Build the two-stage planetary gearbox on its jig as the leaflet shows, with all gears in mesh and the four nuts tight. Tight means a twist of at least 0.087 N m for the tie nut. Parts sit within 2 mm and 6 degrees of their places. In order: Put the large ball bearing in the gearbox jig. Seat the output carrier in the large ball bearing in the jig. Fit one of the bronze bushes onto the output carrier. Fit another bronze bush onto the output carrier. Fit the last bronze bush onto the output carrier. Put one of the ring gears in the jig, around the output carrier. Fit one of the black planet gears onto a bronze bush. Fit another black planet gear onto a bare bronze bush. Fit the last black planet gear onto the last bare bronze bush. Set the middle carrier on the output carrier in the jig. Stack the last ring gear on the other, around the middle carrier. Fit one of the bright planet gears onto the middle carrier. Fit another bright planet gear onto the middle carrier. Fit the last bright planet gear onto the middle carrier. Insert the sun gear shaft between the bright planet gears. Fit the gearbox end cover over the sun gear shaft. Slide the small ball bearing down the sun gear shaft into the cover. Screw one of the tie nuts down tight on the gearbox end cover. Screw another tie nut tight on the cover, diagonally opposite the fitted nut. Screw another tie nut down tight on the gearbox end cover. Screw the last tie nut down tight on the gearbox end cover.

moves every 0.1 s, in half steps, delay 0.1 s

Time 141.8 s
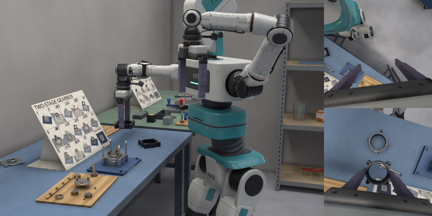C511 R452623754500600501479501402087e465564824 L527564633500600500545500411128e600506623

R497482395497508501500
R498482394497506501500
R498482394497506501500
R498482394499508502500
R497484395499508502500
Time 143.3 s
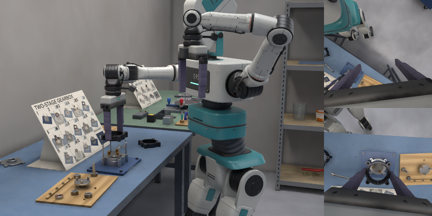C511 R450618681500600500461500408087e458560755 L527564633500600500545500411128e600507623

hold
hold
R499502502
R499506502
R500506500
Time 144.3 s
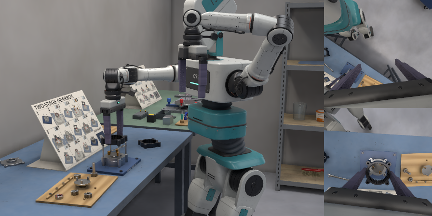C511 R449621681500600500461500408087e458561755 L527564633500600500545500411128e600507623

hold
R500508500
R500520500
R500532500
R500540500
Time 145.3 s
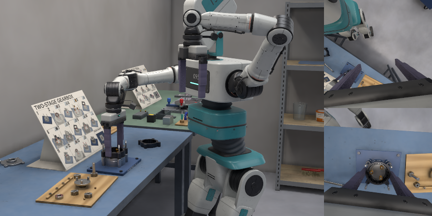C511 R449635681500600500461500408087e458568756 L527564633500600500545500411128e600507623

hold
hold
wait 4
R500502500
R500504500
hold
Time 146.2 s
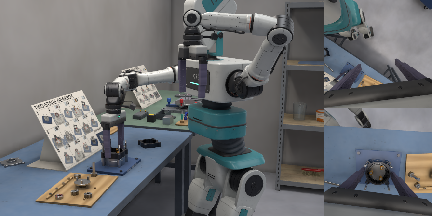C511 R449635681500600500461500408098e458569756 L527564633500600500545500411128e600507623

hold
hold
R502486501
R502470501
R500444500
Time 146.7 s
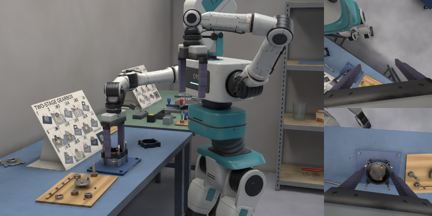C511 R449632681500600500461500408098e458567756 L527564633500600500545500411128e600507623

R499422502500500500460
R495410511500500500460
R492406526500500500460
R484418549501498498500
R476436570501496498460
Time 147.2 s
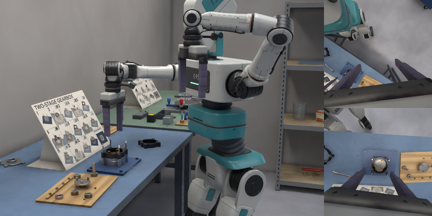C511 R448611685499600499462499408081e457558758 L527564633500600500545500411128e600507623

R470458586502496501469e485470578
R469476595502496501500e487470592
R469486599501494498500e491484590
R467490598
R467490598501496498500
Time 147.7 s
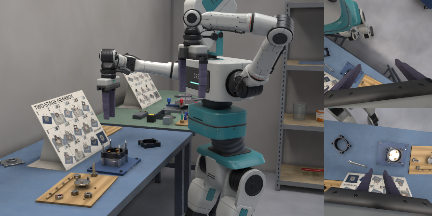C511 R440602710499600499466499406040e454551780 L527564633500600500545500411128e600506623

R467488598503494499500
R467490598503494499500
R467490598500496500500
R467490598500496500500
R467490598503496499500
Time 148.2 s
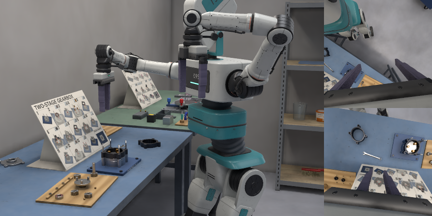C511 R431599740499600499471499404040e458553808 L527564633500600500545500411128e600506623

R467490598503496499500
R467490598500496500500
R467490598500496500500
R466490600502496501500
R467490598502494501500e528494545
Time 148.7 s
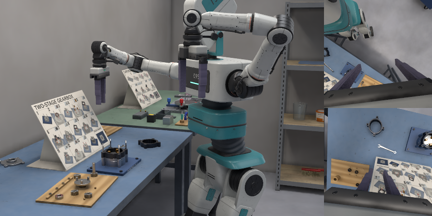C511 R422596768500600499475499403040e465554824 L527564633500600500545500411128e600506623

R467492598
R467500598503496499500
R468514596503494499500
R471536588500494500500
R473556578
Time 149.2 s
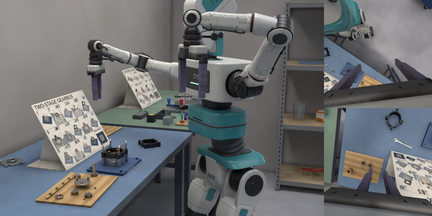C511 R413599794500600499480499402040e472556834 L527564633500600500545500411128e600506623

R480576559502498501500
R486592539
R492600519
R496600509
R499596502
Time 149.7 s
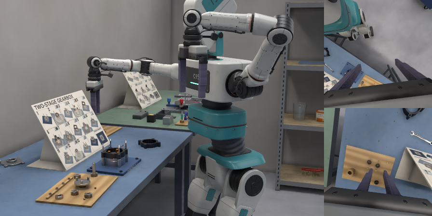C511 R410621804500600500481500402040e476561838 L527564633500600500545500411128e600506623

R500584500
R500562500
R498536499
R500516500
R500504500
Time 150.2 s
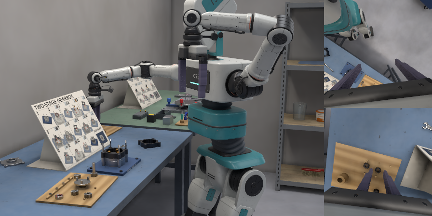C511 R410639804500600500481500402040e476565838 L527564633500600500545500411128e600506623

R500500500
hold
R500500500
R500506500
R500512500
R500518500
R500520500
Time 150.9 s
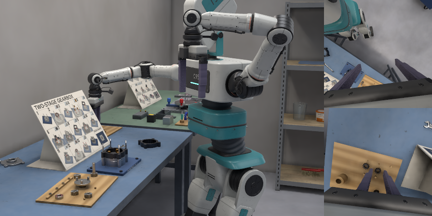C511 R410641804500600500481500402040e476565838 L527564633500600500545500411128e600506623

R498518499
R498512499
hold
hold
R500500500500500500460
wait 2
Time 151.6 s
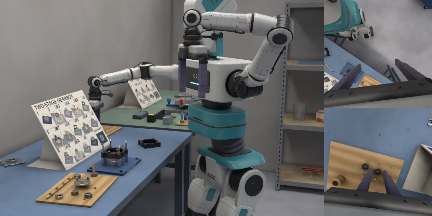C511 R410644804500600500481500402040e476566838 L527564633500600500545500411128e600506623

hold
hold
hold
hold
hold
R500490500
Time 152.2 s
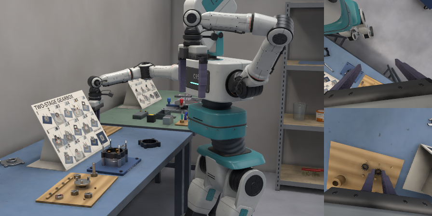C511 R410644804500600500481500402025e476566838 L527564633500600500545500411128e600506623

R500476500
R500458500
R500440500
R500418500
R502404497
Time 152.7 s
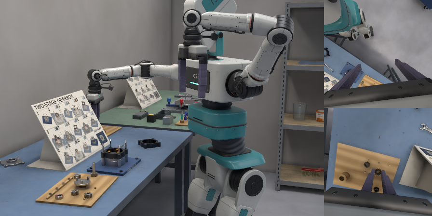C511 R410633804500600500481500402025e477564839 L527564633500600500545500411128e600506623

R507400486
R511402472
R517414452
R525432433500498500500e481480478
R530454417500496500500e479480474
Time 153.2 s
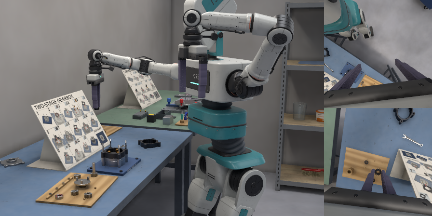C511 R413607795499600500481500402025e474560836 L527564633500600500545500411128e600506623

R534474408501496498500
R538490403499496497500
R537498400498496499500
R536502402498496499500
R536502402498496499500
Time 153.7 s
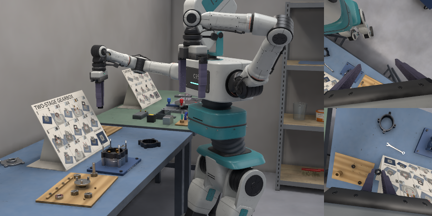C511 R422602769500600501484501401025e467557827 L527564633500600500545500411128e600506623

R536504402498496499500
R536504402500496500500
R536502402500496500500e475490440
R536502402497496501500
R536502402497496501500
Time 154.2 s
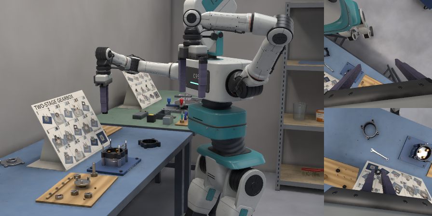C511 R432603742500600501488501401025e459555811 L527564633500600500545500411128e600506623

R536504402498496499500
R536502402
R538502403500496500500
R536502402
R536504402499496502500
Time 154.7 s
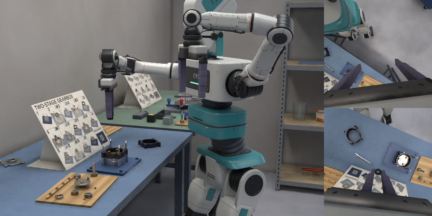C511 R442604712500600501492501400025e453553784 L527564633500600500545500411128e600506623

R536506402497496501500
R534514405497496501500
R528540420
R523568439500498500500
R513582466
